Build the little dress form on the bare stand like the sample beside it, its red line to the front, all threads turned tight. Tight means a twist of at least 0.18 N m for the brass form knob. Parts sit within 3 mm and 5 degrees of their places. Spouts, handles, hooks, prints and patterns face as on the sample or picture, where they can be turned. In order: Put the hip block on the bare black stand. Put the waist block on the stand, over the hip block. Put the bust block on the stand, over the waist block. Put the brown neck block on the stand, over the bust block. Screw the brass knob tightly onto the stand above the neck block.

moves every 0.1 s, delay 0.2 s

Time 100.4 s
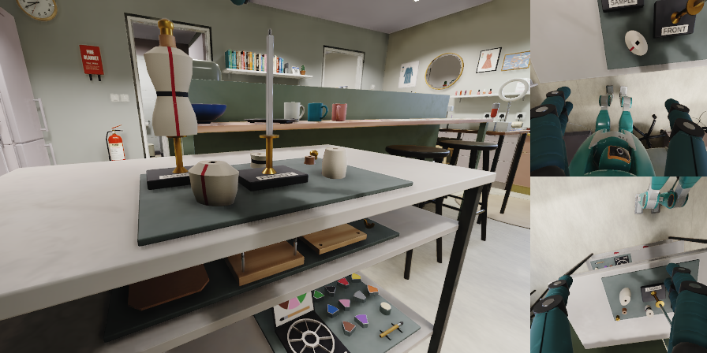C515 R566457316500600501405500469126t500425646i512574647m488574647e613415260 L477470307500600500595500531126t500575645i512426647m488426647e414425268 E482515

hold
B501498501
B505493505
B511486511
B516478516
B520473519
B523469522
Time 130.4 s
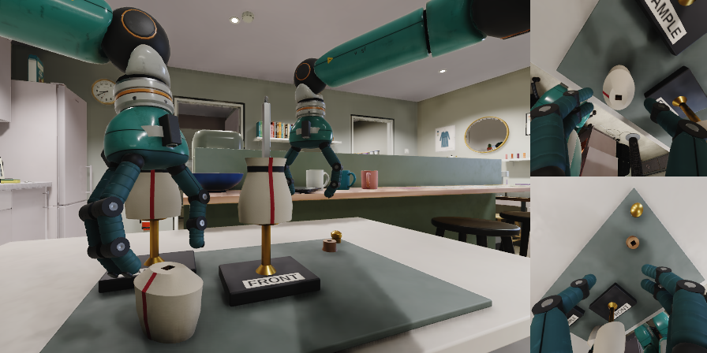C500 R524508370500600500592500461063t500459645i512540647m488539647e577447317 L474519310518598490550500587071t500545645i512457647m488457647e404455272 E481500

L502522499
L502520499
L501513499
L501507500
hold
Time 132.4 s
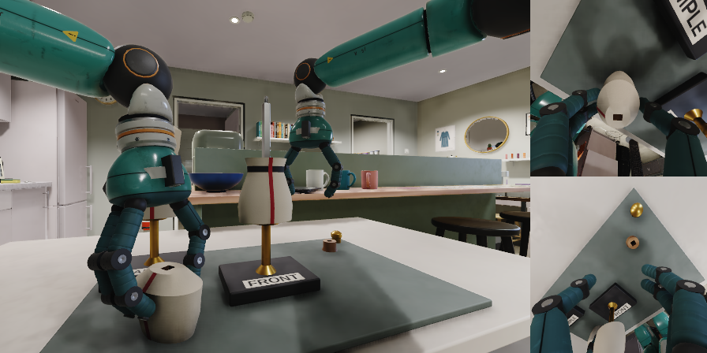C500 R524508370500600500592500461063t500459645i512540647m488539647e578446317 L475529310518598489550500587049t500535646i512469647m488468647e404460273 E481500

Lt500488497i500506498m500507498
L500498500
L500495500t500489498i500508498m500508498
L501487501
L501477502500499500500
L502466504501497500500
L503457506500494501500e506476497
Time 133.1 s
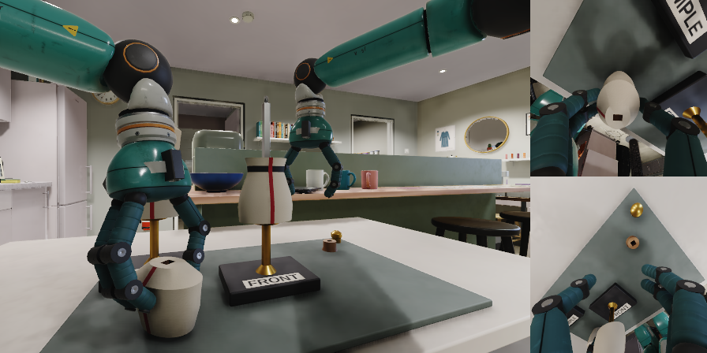C500 R524508370500600500592500461063t500459645i512540647m488539647e578446317 L475527310518598489550500587046t500532645i512469646m488469646e404459273 E481500

L505451509500493501500e511472498
L507448511500492501500
L507448512500491501500
L508446513501490500500
L509447514501489500500
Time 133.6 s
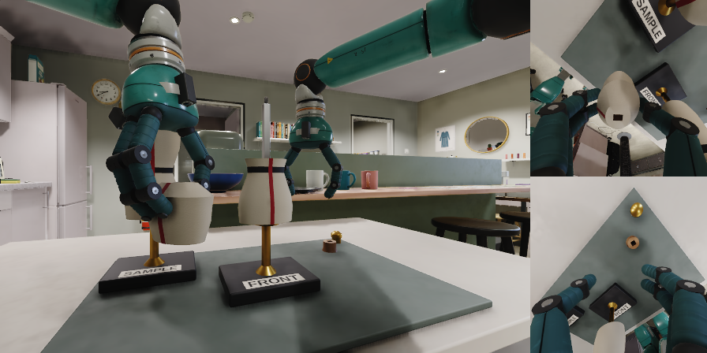C500 R524508370500600500592500461063t500459645i512540647m488539647e577447317 L477504314518598492540500591046t500532645i512469646m488469646e408447272 E481500

L510448515500489500500
L511449516500488501500
L513451516500486501500
L516453516501484500500
L520456517501481500500
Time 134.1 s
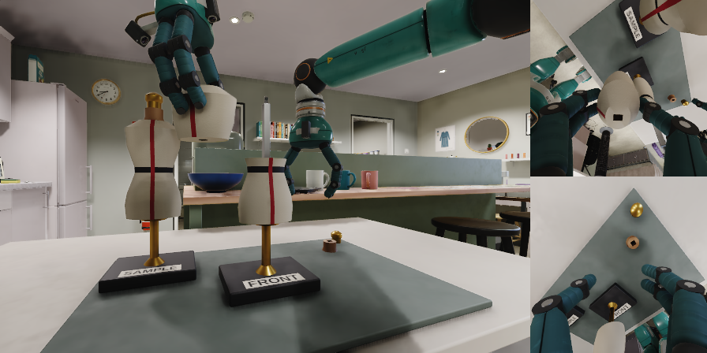C500 R524508370500600500592500461063t500459645i512540647m488539647e577446317 L483473322519598496518500598046t500532645i512469646m488469646e424433272 E481500

L524464518500478500500
L529477519500476499500
L528491518501478499500
L523501515501483499500
L514505510501489499500
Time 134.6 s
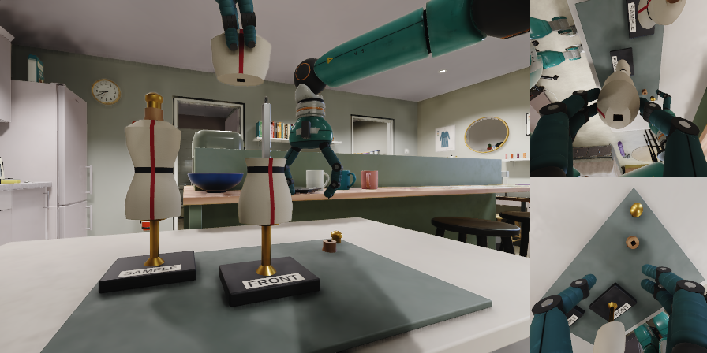C500 R524508370500600500592500461063t500459645i512540647m488539647e577447317 L496455332520598504480500598046t500532645i512469646m488469646e448427273 E481500

L506505504
L501503501
hold
L500500500500500500500
L500500500
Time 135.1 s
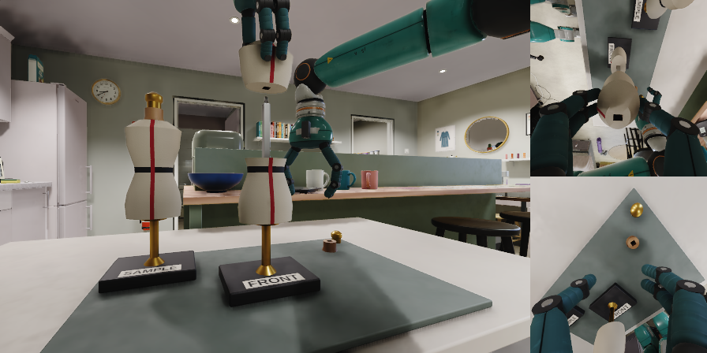C500 R524508370500600500592500461063t500459645i512540647m488539647e578447317 L501457335520598507467500594046t500532645i512469646m488469646e452428273 E481500

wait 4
L500501499
L500502499
L500504498
L500507498
L499510499500500499500
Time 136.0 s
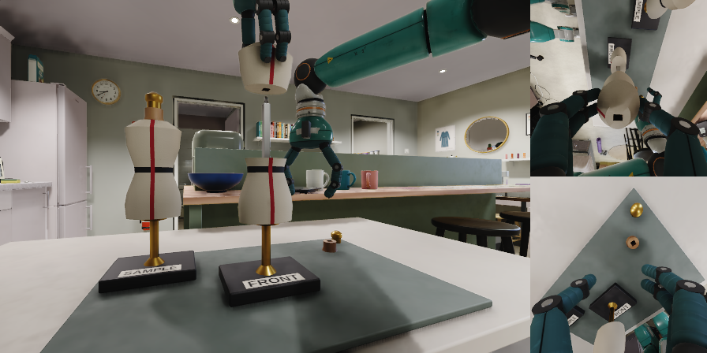C500 R524508370500600500592500461063t500459645i512540647m488539647e578447317 L501457335520598507467500594046t500532645i512469646m488469646e451428273 E481500

L499513500
L500517500
L500522500e489503501
L500531500e485507503
L500538499500499500500e483510505
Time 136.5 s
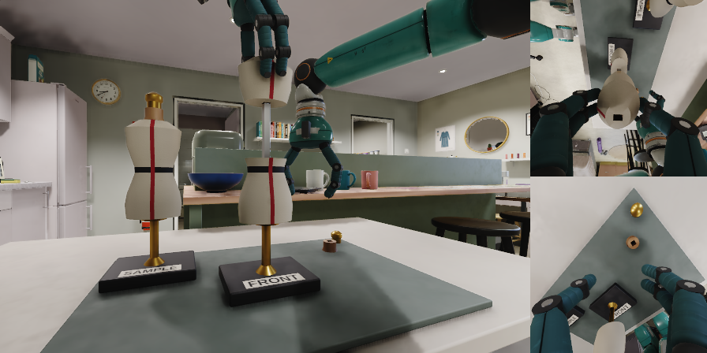C500 R524508370500600500592500461063t500459645i512540647m488539647e578447317 L501463335520598507467500594046t500532645i512469646m488469646e446430274 E481500

L500537499e485511505
L500530499500499500500
L500517500
L500507500
hold
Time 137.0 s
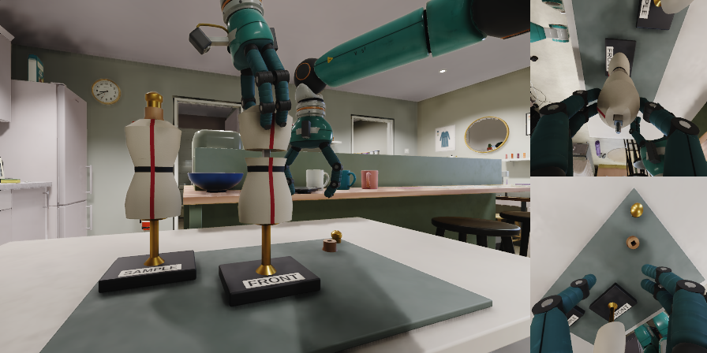C500 R524508370500600500592500461063t500459645i512540647m488539647e578446317 L501482335520598508465500594046t500532645i512469646m488469646e438435277 E481500

L500501500
hold
hold
R504505501t500505500i500492500m500495500 Lt500495499i500504500m500504500
R509512502i500490500 L500501500500499500500t500499500i500500501m500500501
R516523505t500505500i500495500m500495500 L500501500500498500500t500502500i500499500m500499500
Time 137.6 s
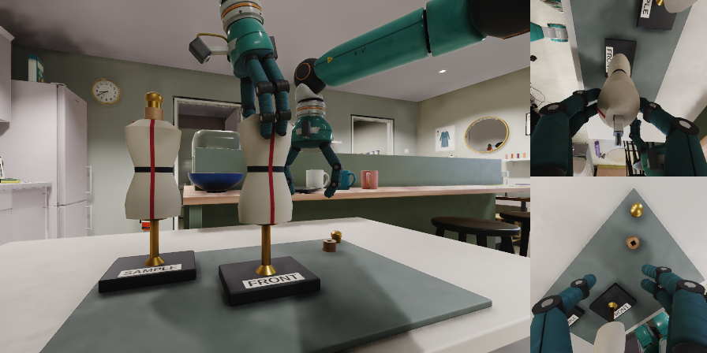C500 R524508370500600500592500461061t500460646i512538647m488539647e578447317 L501483335520598508465500594047t500533645i512469646m488469646e438435277 E481500

R520532507t500505500i500495500m500495500e510510500 Lt500503500i500497500m500497500
R521538508t500505500m500495500 L500501500500498500500t500504500i500496500m500496500
R518538507t500503500m500498500 Lt500507500i500492500m500492500
R512530505t500506499i500494499m500495499 L496498499t500510500i500490500m500490500
R506519503t500502500i500498500m500498500 L491497497
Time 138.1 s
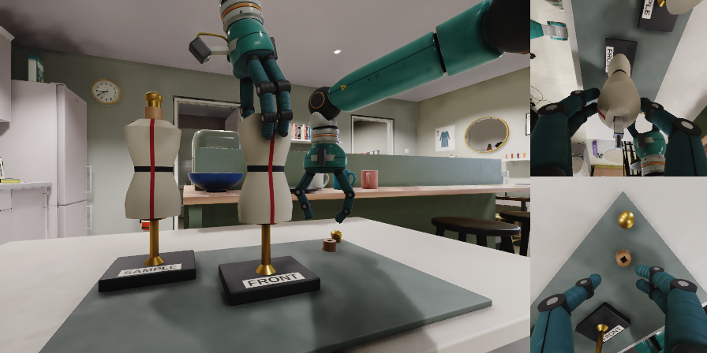C500 R534525373500600500592500461046t500468646i512530647m488532647e583453317 L501483335520598508463500593057t500538645i512464647m488464647e437435277 E481500

R502509502i500501500 L483495493i500495500
Rt500499500 L476495489501500500500
Rt500499500 L469495484503500500500
L466497480505499499500
L467504477509499499500
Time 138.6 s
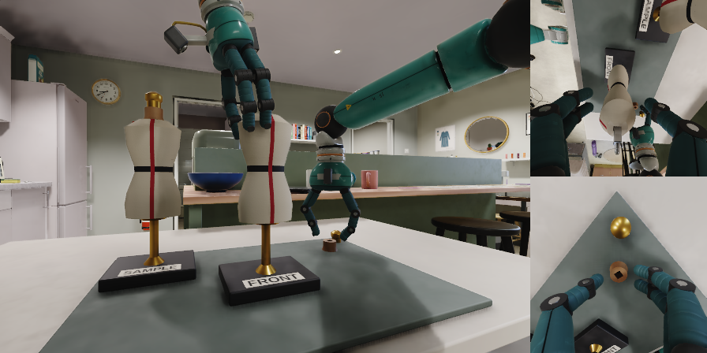C500 R536530374500600500592500461043t500470645i512529647m488530647e583456318 L491481330520597511462497593072t500545645i512456647m488456647e425432272 E481500

L469512475512498500500
L475518475514498501500
L482520477513499501500
R500500500 L488516482510500501500
L493511488506500501500
